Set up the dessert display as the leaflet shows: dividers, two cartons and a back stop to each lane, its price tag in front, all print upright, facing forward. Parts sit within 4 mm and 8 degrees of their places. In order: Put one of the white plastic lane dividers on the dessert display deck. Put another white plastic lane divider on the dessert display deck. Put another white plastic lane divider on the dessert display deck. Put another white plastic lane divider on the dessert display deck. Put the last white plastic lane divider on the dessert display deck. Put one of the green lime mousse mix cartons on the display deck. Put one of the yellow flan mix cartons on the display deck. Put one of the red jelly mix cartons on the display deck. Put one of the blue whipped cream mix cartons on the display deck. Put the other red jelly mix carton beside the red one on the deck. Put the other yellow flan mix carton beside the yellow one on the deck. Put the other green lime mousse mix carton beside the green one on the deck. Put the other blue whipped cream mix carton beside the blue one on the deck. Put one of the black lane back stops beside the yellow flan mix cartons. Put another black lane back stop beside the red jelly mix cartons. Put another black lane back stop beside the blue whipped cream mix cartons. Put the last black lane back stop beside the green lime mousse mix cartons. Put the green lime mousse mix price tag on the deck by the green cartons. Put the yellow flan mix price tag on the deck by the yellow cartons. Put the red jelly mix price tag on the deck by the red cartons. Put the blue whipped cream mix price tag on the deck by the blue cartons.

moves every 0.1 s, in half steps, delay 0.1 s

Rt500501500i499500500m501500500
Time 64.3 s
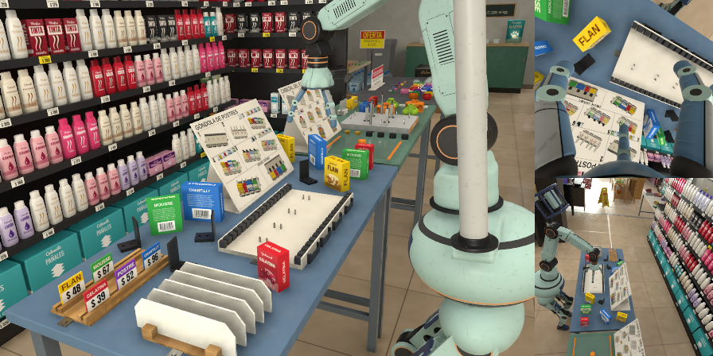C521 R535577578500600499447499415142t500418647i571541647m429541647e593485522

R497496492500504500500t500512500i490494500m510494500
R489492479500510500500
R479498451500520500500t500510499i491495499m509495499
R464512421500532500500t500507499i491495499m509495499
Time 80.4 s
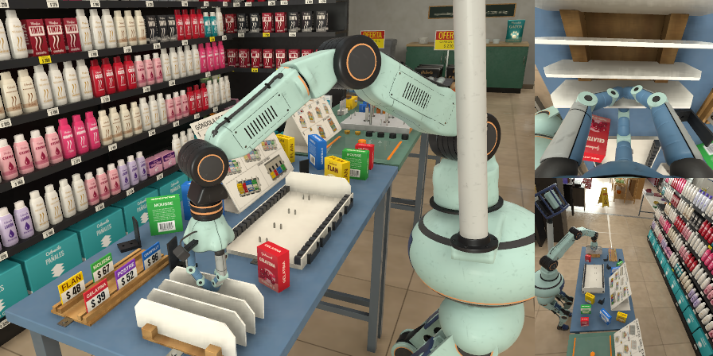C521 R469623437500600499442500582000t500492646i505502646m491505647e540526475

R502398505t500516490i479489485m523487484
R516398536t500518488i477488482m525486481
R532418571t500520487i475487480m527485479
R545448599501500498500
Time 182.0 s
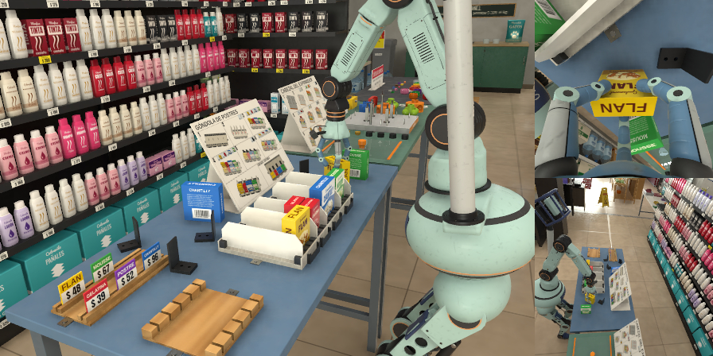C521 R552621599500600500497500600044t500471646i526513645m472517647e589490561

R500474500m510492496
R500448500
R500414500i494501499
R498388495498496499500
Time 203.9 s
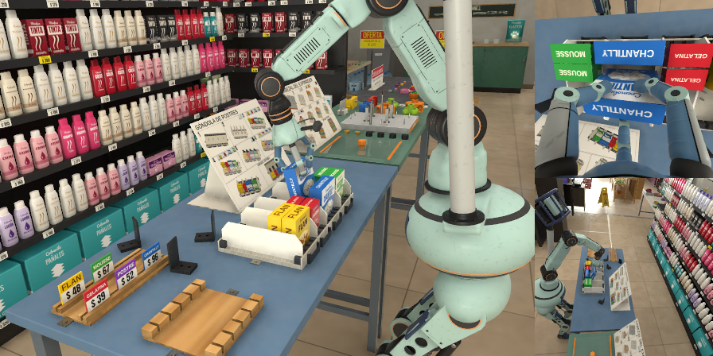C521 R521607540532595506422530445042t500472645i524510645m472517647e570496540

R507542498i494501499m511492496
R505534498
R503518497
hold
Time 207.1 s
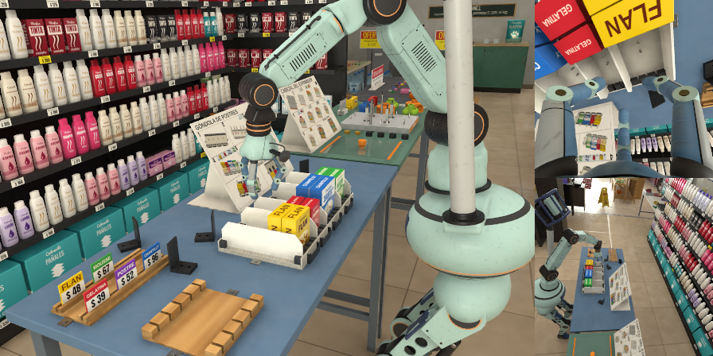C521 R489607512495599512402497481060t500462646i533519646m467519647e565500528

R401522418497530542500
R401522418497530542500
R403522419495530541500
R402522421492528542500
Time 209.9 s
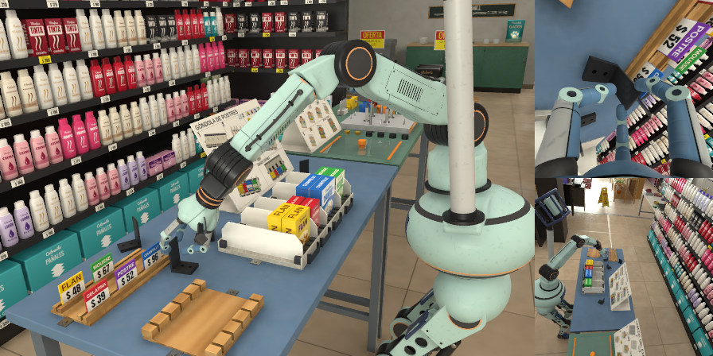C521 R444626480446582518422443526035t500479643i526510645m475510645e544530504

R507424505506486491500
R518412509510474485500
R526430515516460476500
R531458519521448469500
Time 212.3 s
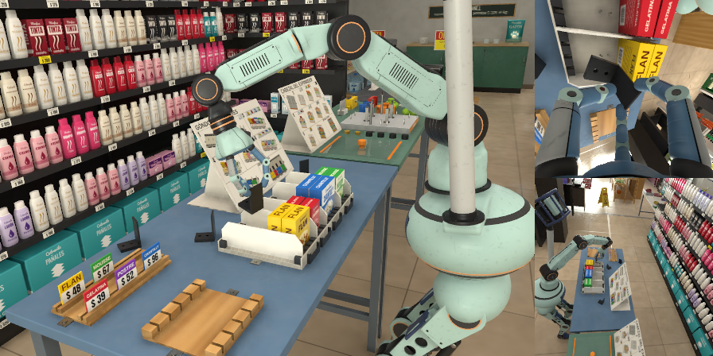C521 R490601500542588478564454438035t500479643i526510645m475509645e545519528

R529544514469456490500
R520568510479470494500
R509570506490484498500
R504556501
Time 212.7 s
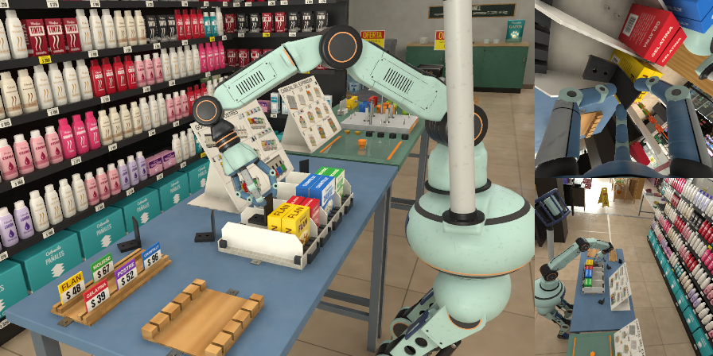C521 R495613502551582475574443464035t500479643i526510645m475509645e541526530

R500532500500500500500
hold
hold
hold
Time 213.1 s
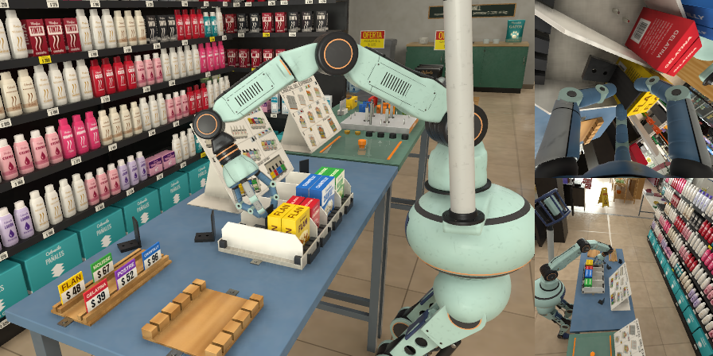C521 R495617502551582475574443464035t500479643i526510645m475509645e540528529

hold
R501498498500498500500
R501496496500496500500
R504504495
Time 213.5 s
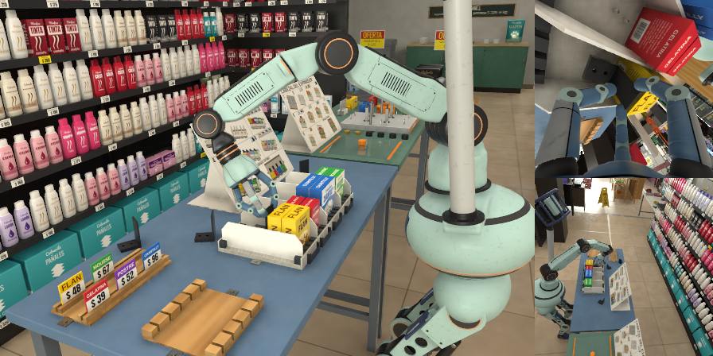C521 R495617502552582475574443465035t500479643i526510645m475509645e540527529

R509512495
R510514495
R509508495
hold
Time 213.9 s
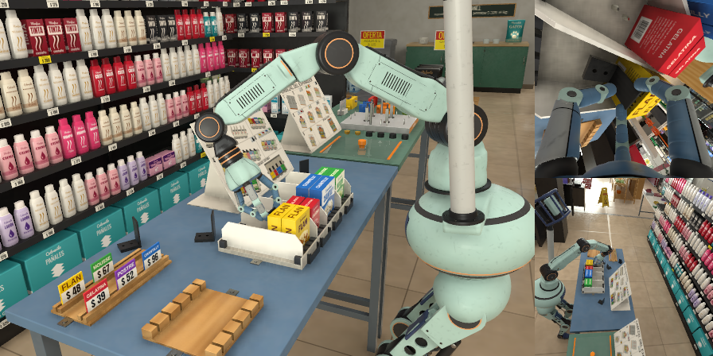C521 R497619501552582475574443465035t500479643i526510645m475509645e540527528

R501502498
R500508500
R500514500
R499510502
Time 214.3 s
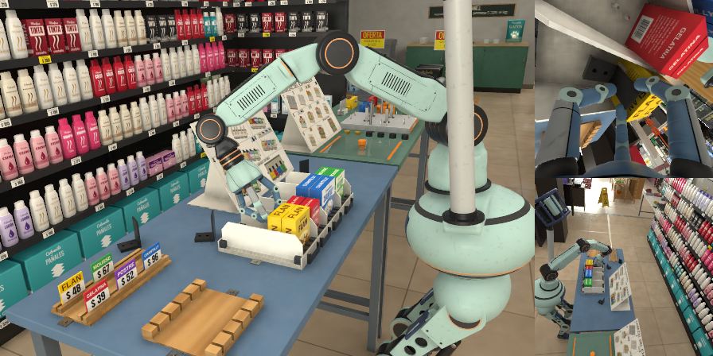C521 R497621501552582475574443465035t500479643i526510645m475509645e539528528

hold
R500500500
hold
hold
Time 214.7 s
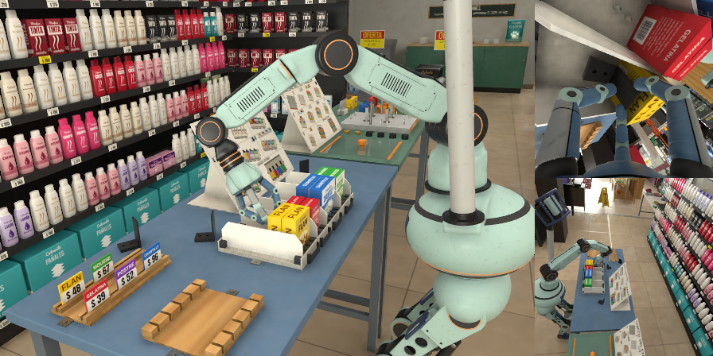C521 R497621501552582475574443465034t500479643i526510645m475509645e539528528

R500510500
R500518500t500499500i490498497m511498497
R499514502t500497501i493500498m507500498
R497504503t500492502i499503500m500503500
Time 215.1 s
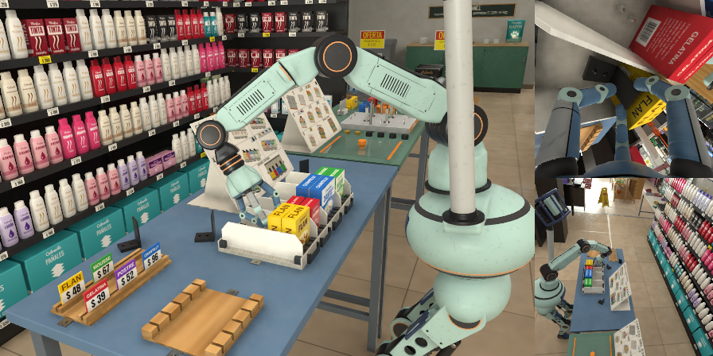C521 R497624501552582475574443465035t500478644i526510645m475509645e539529528

Rt500489503i503506501m496506501
R497500503t500491502i503506501m496506501
R495498502i503506501m497506501
R493494502i501503500m498505501
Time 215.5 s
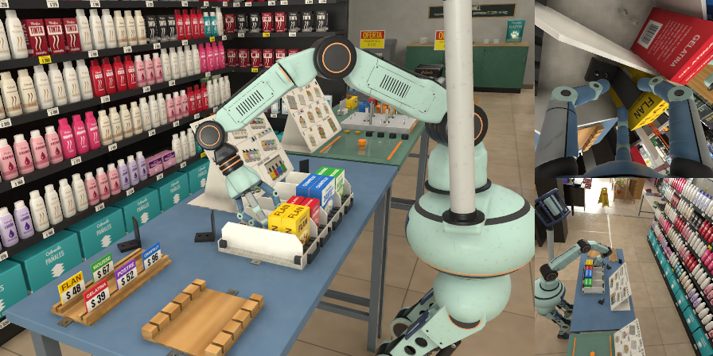C521 R496623501552582475574443465050t500467646i529516646m471515646e538530529

R492486503i500501500m500502500
R490474505
R487454506m500499500
R488440508503502499500t500495500i504502500m496501500
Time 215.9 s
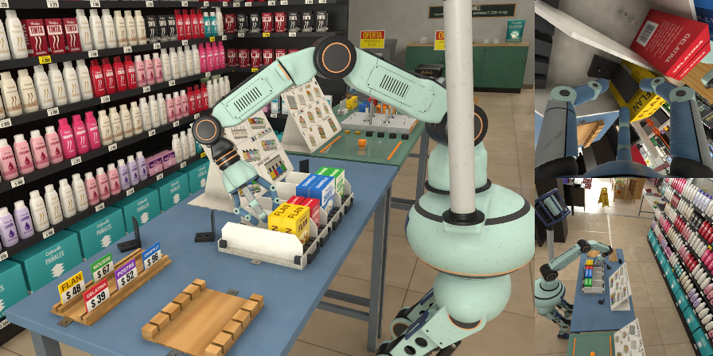C521 R494619502552582476574443465051t500467646i529517646m471518646e538530529

R489444517510516497500
R493460528519532497500m497502500
R494478536527546496500
R497490542532554495500
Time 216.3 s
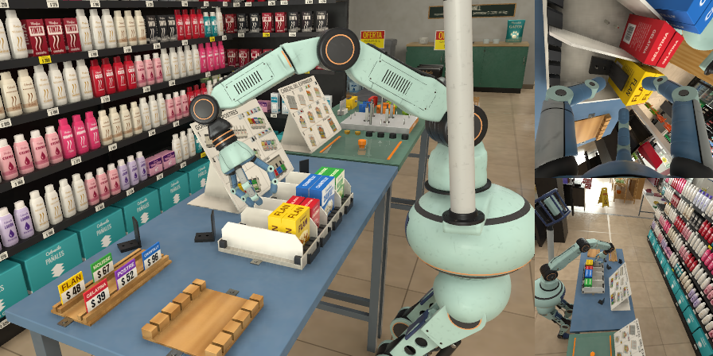C521 R492608508548584475563447443060t500462646i533519646m467519646e542524532

R495496545535558494500
R494498547535560494500
R495498545532560495500
R495498545530562495500
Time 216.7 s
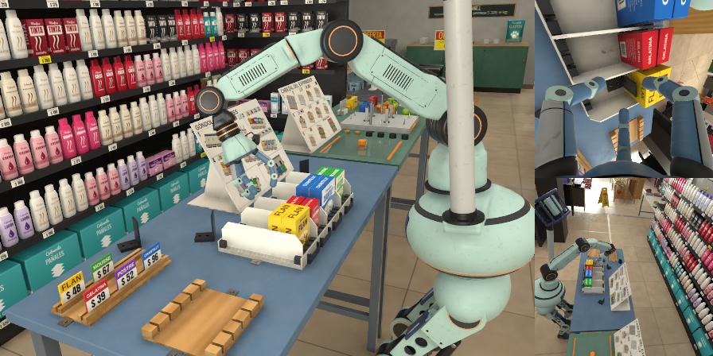C521 R491608518542588477527463411060t500462646i533519646m467519646e545520536

R497498546530562495500
R497498546528562494500
R495500545526562495500
R494498547526564495500
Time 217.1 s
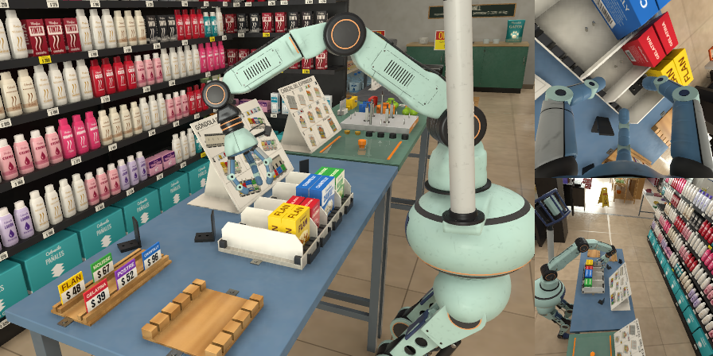C521 R490608528535591477481483403060t500462646i533519646m467519646e547517541

R495498545525564497500
R495498545525564497500
R495500545523564496500
R495500545521566495500
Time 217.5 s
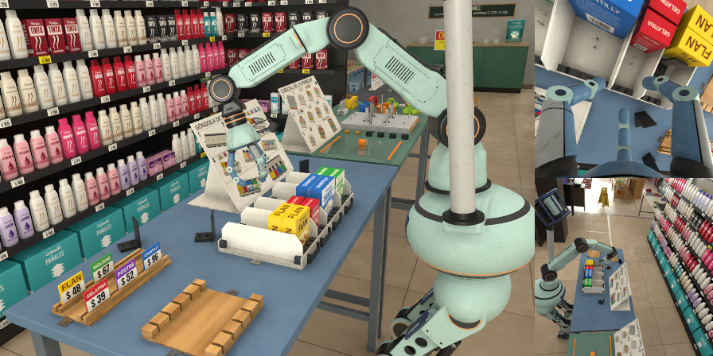C521 R489607537528593478442499419060t500462646i533519646m467519646e550514544

R497498546519566497500
R497498546519566497500
R495498545517566496500
R496500543514564497500
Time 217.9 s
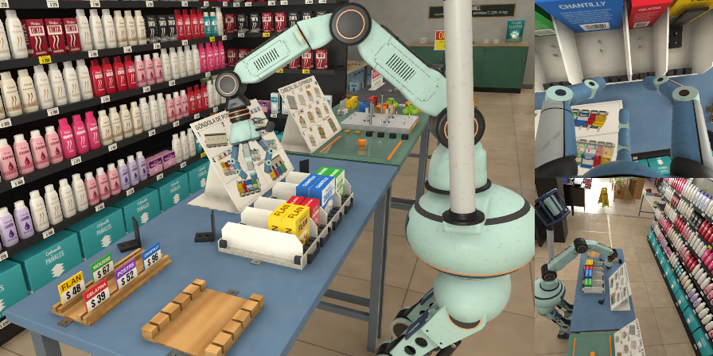C521 R488607548520596479408512463060t500462646i533519646m467519646e553512549

R497500535512552498500
R499498525509538499500
R499500514504522500500
hold
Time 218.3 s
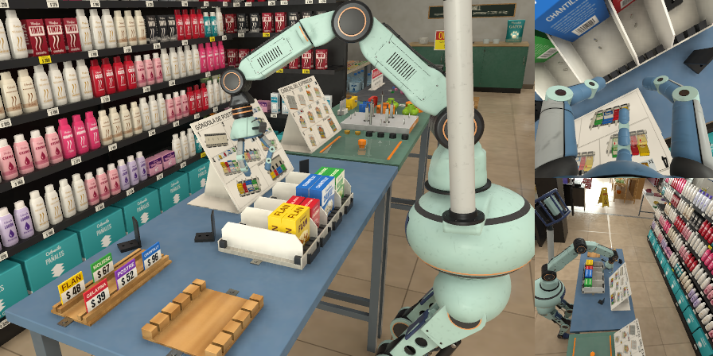C521 R487607554515597480401514492060t500462646i533519646m467519646e554510551

hold
hold
hold
B500502500
B499506500
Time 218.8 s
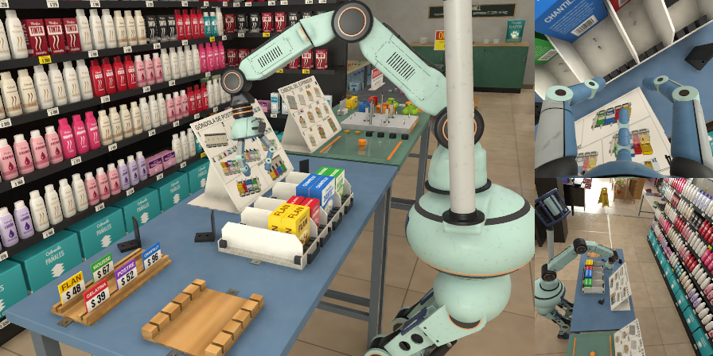C521 R487607554515597480401514493060t500462646i533519646m467519646e554510551

B499509500
B499512500
B499514500
B498517500
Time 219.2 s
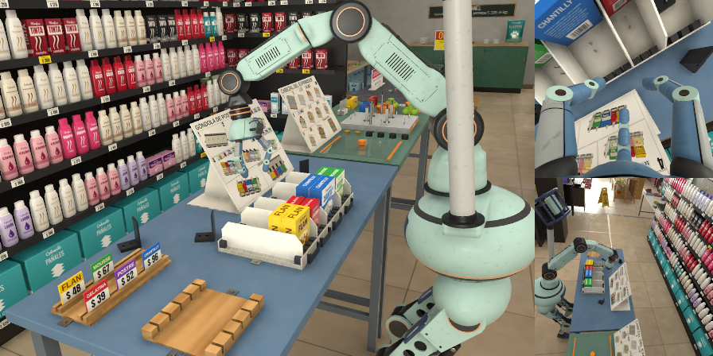C521 R485607549515597480401514493060t500462646i533519646m467519646e552510547

B498519500
B498522500
B498524500
B497527500
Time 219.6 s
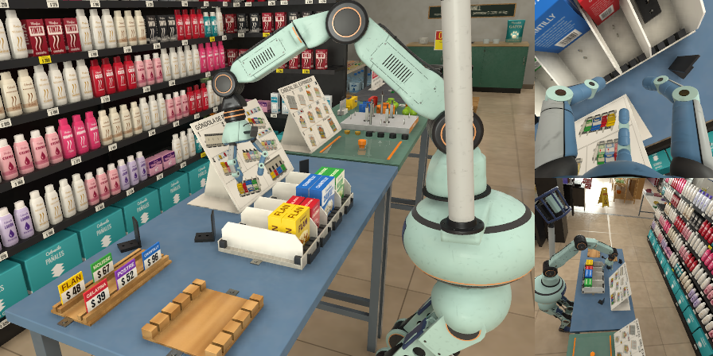C521 R481607541515597480401514493060t500462646i533519646m467519646e548510538

B497529500
B497531500
R498500499 B497532500
B497534500
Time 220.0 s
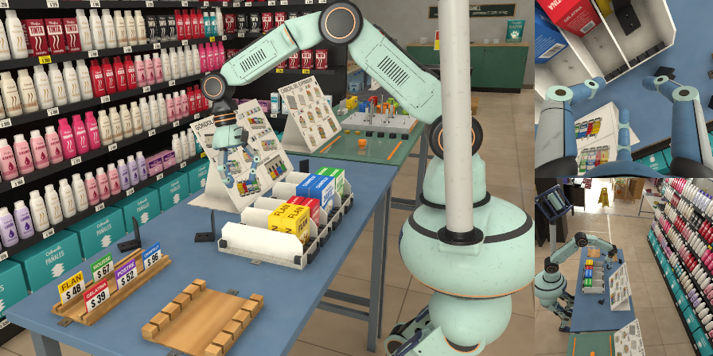C521 R475607529515597480401514493060t500462646i533519646m467519646e542510526

B496535500
B496537500
B496537500
B496538500
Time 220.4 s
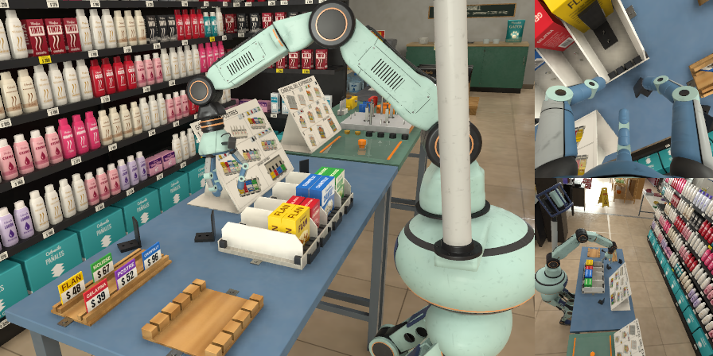C521 R468607514515597480401514493060t500462646i533519646m467519646e535510512

B496539500
B496540500
B496540500
B496541500
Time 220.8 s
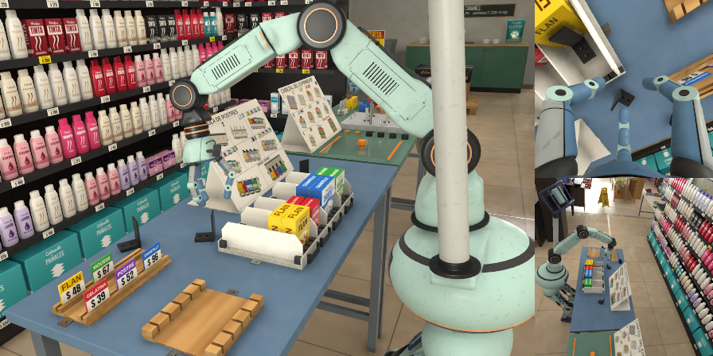C521 R460607499515597480401514493060t500462646i533519646m467519646e528510496

B496540500
B496539500
B497538500
B497537500
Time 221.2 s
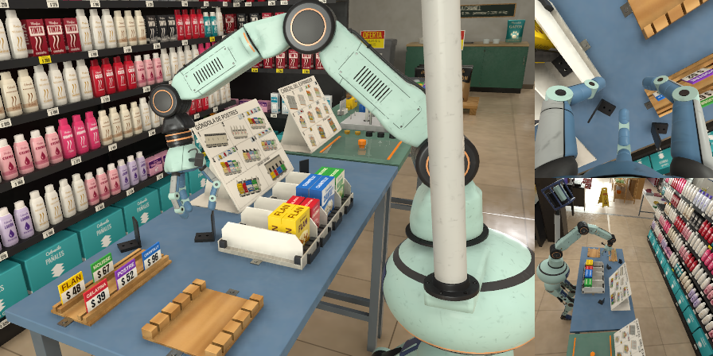C521 R453607483515597480401514493060t500462646i533519646m467519646e520510481

B496536500
B496535500
B497534500
B497532500
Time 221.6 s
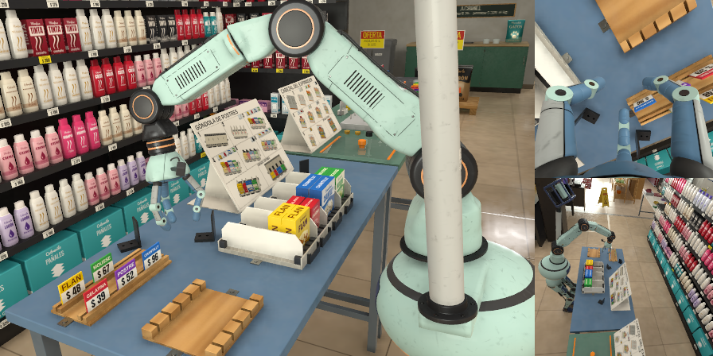C521 R446607469515597480401514493060t500462646i533519646m467519646e513510467

B497530500
B497528500
B498525500
B498523500
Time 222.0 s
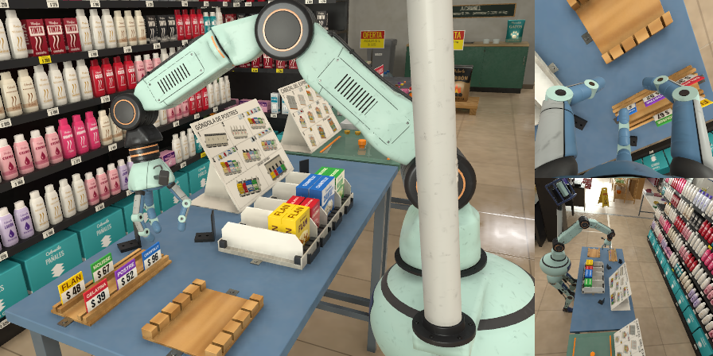C521 R440607458515597480401514493060t500462646i533519646m467519646e508510456

B498521500
B498518500
B498516500
B499513500
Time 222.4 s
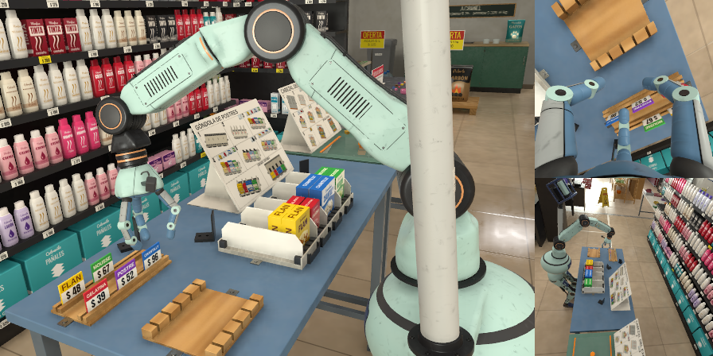C521 R437607451515597480401514493060t500462646i533519646m467519646e504510449

B499510499
B499507500
B499505500
hold
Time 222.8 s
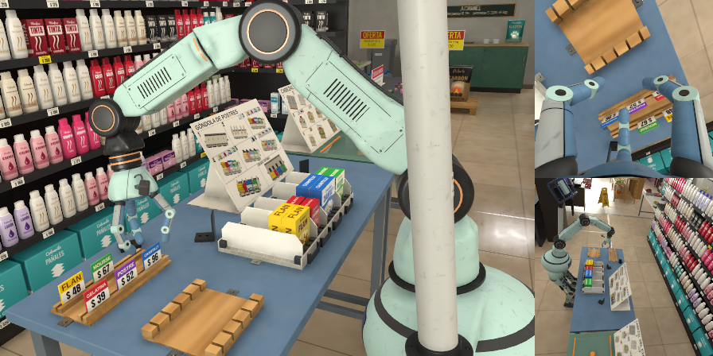C521 R435607448515597480401514493060t500462646i533519646m467519646e503510446

hold
hold
R496492511503512499500
R489486522504528500500
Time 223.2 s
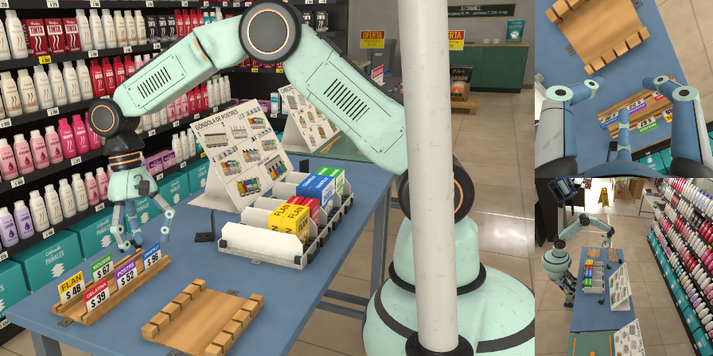C521 R435607449515597480401515497060t500462646i533519646m467519646e503510446

R483490538507546498500
R478498551510562497500
R475506559510570497500
R473506558508572497500
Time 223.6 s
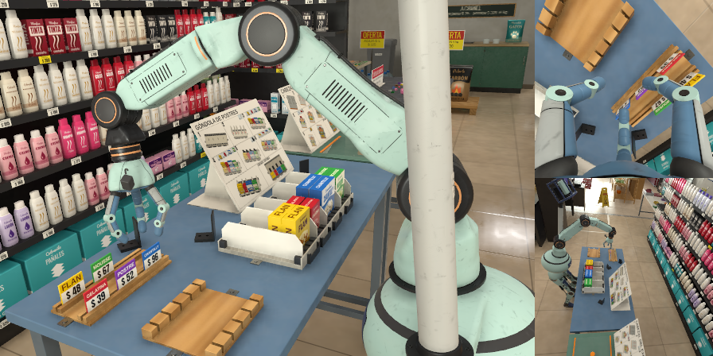C521 R431606457510598481407516533060t500462646i533519646m467519646e503511449

R474506556505570498500
R474508556505570498500
R475508559504572500500
R475510559503572499500
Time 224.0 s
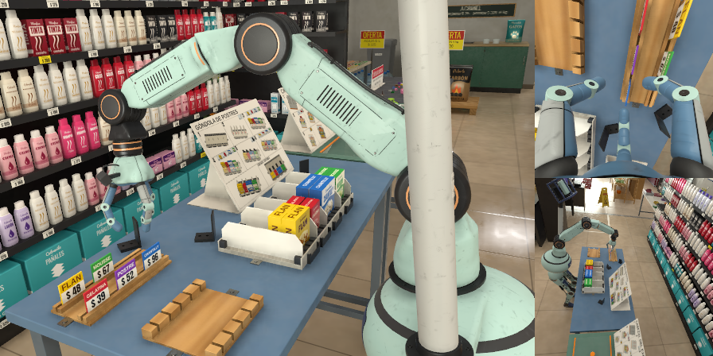C521 R424608472501598481443516581060t500462646i533519646m467519646e500516455

R474508556503572499500
R473508558501572498500
R473506558498572499500
R475508557496572500500
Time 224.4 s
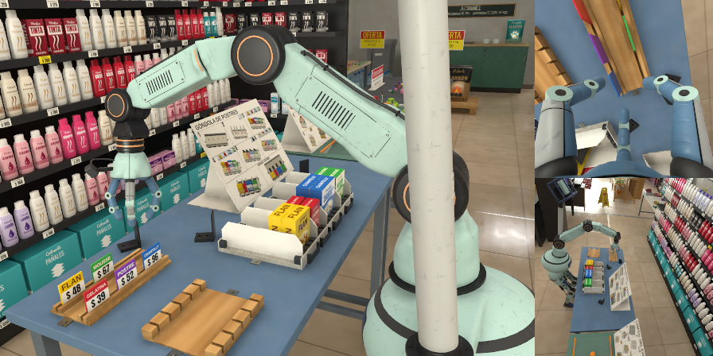C521 R419609484493598483493517598060t500462646i533519646m467519646e498522461

R475508559496572500500
R474508556496570500500
R473510558494572500500
R473510558491572501500
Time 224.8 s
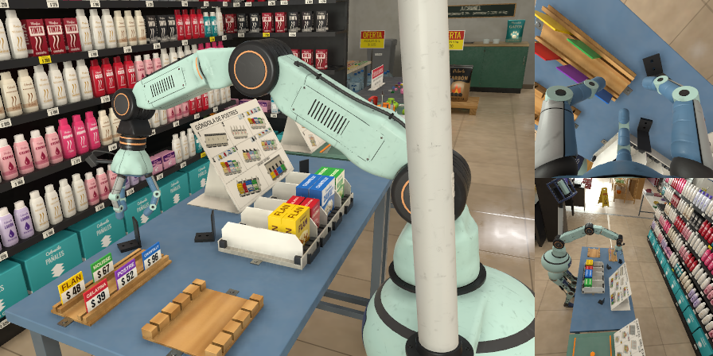C521 R413611497485598484544521587060t500462646i533519646m467519646e497529467

R475512559489572500500
R476512555489566500500
R481518542493550502500
R488522525495532502500
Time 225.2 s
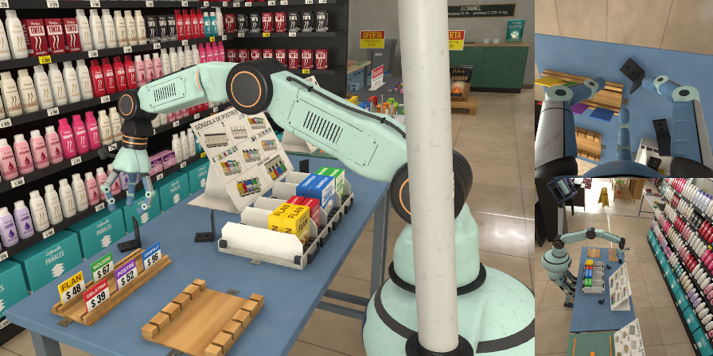C521 R408614508478596485579526556060t500462646i533519646m467519646e495538473

R494514510497516501500
R499504504
hold
hold
R504514495499500502500
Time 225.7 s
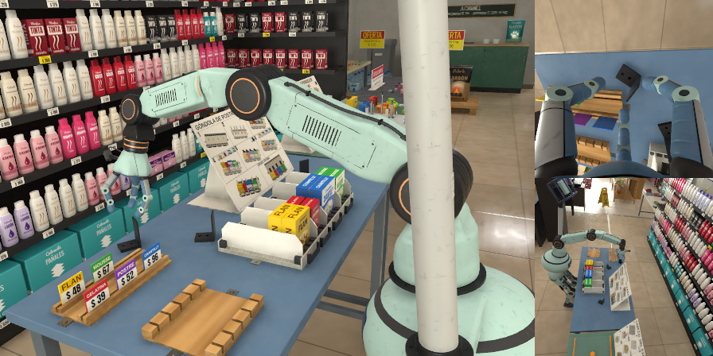C521 R407616510477596486583527549060t500462646i533519646m467519646e494540474

R508528490
R505534493499502502500
R501534498t500505500i495497500m505497500
R500524500t500511500i490494500m510494500
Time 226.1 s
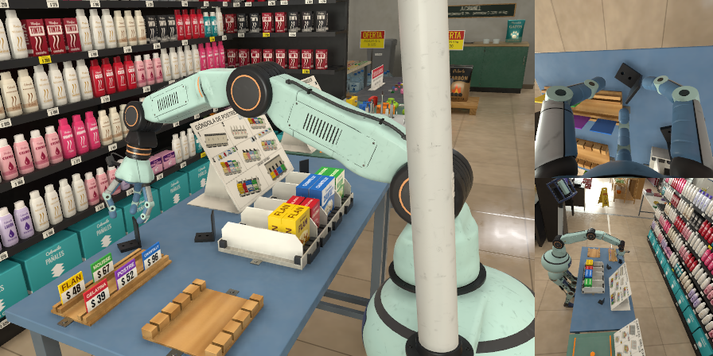C521 R408620509476596486583528549060t500462646i533519646m467519646e495539474

R500512500t500511500i490494500m510494500
Rt500501500i498499500m502499500
R500504500t500501499i495498498m505498498
R500504500t500504498i490496496m510495496
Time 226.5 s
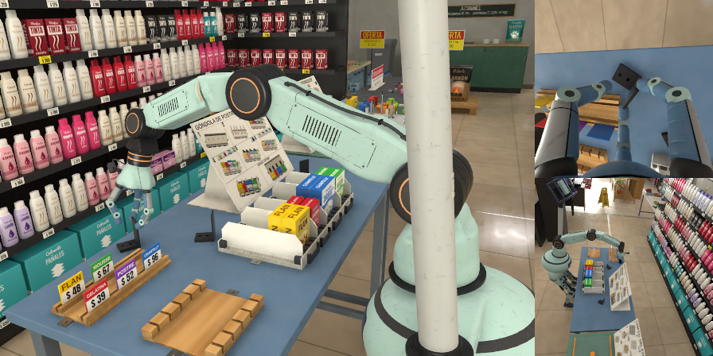C521 R408624509475596486583529548044t500471646i527514647m473515647e494540474

R502504501t500508497i488494495m512494495
R504502501m511495496
R504500501
R503498503i489498497
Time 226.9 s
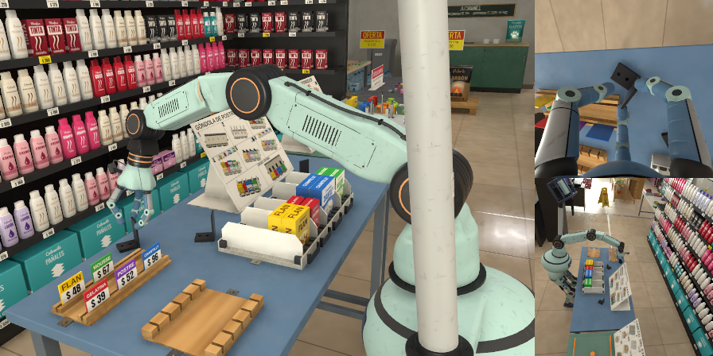C521 R409624509475596485583529548036t500478643i526511645m475510645e495540474

R503494503
R504476501
R509458504
R547458516500498500500
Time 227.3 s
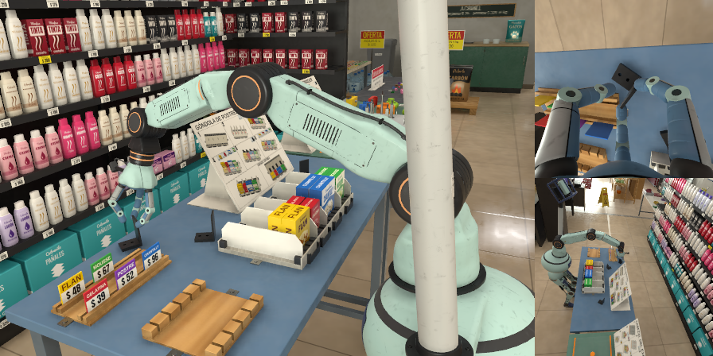C521 R409622509475596485583529548036t500478643i526511645m474510645e495538474

R590472522
R613484502500496500500
R618492467501496498500
R611498441500496496500
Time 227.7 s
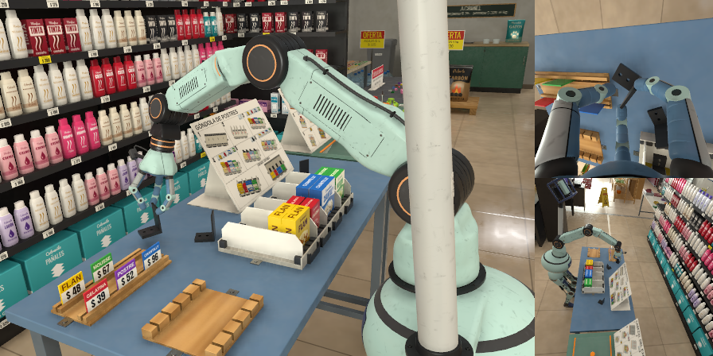C521 R429616510475596485581529550036t500478643i526511645m474510645e509516471

R604500427499496497500
R596502424499496497500
R586504429499496497500
R562510447
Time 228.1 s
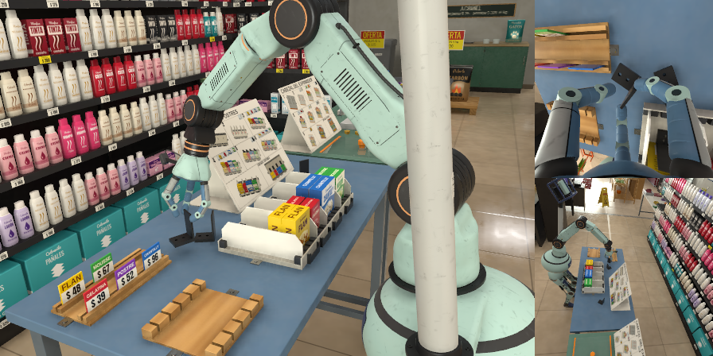C521 R448616497476596485581529552036t500478643i526511645m474510645e519504464

R538516468
R517514485
hold
R500500500501498498500
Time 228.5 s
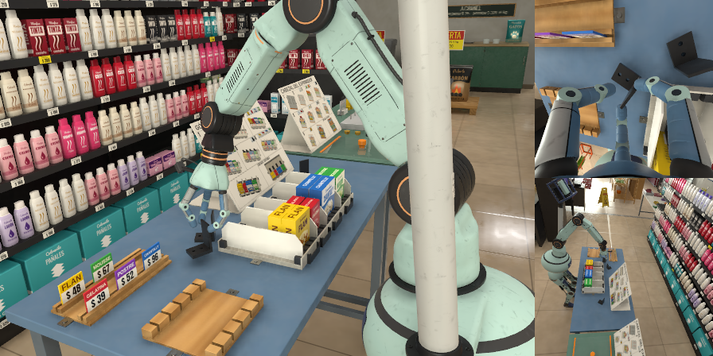C521 R458618489476596485580528552036t500478643i526511645m474510645e523499461

hold
R498500499
hold
hold
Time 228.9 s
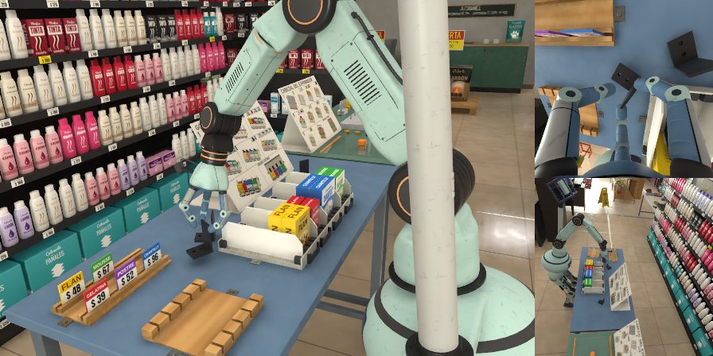C521 R458619489477596485580527553036t500478643i526511645m474510645e523499460

R500516500499500504500
R499530497
R498528499499500504500
R500518500t500499500i490498497m510498497
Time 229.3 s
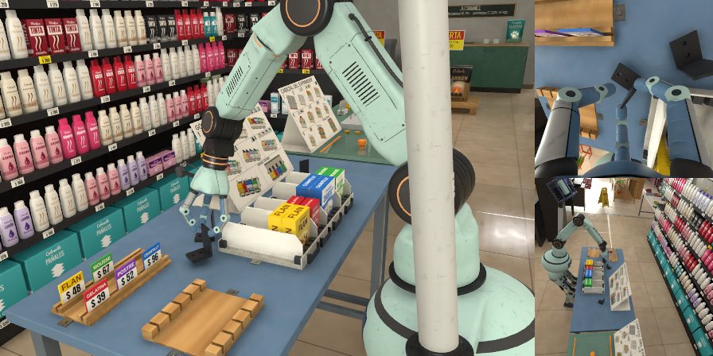C521 R457623488476596484580529553036t500478643i526511645m474510645e521501462

R502510501t500495501i494500498m506500498
Rt500488503i502505501m497505501
Rt500484503i508508501m492509501
Ri509509501m491509501
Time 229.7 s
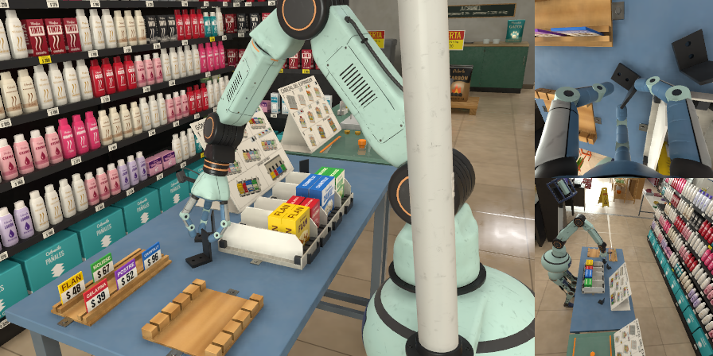C521 R457624488475595484579530553044t500470645i527513646m473513646e521502463

hold
Ri503503500m497503500
hold
R500496500
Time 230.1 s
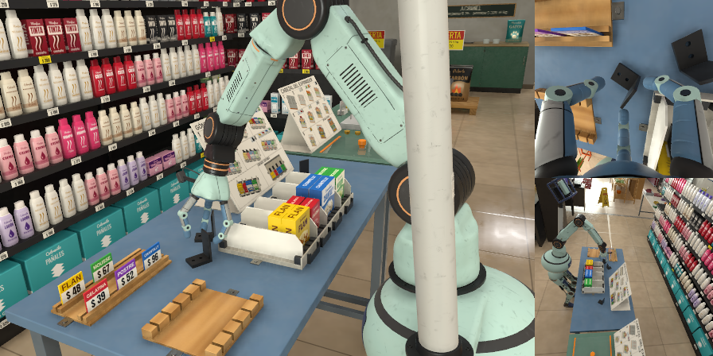C521 R457624488475595484579530553063t500461646i534520646m465520646e521502463

R500480500
R500464500m500499500
R500452500501500496500t500504499i495497499m505497499
R497452497506500491500t500501500i500500501m500500501
